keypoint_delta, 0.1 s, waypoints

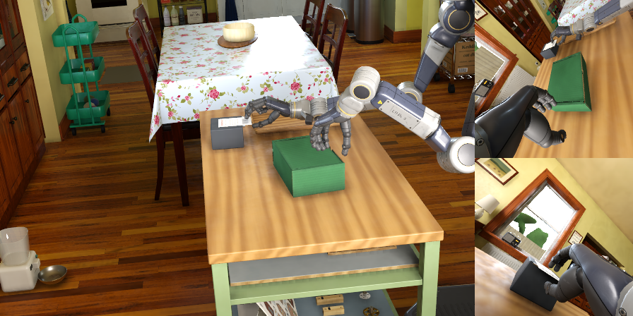R -8 787 2095, -85 53 -2, -53 -85 -1, 28, tips 15 25 124, 24 69 126, 6 68 125, -10 40 66, -22 39 59. L 214 705 1619, 0 100 0, 66 0 -75, 52, tips 15 -13 125, 21 -80 126, 4 -80 126, -13 -81 121, -28 -83 109. Base. Camera 866, -3 40 91, 100 7 0

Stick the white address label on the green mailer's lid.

R496499501498497500502504500t500501500i501500499m500500500r500500500l501499500 L501499501496501504502501497t500500500i500500500m500500500r500500500l500500500 B500500500
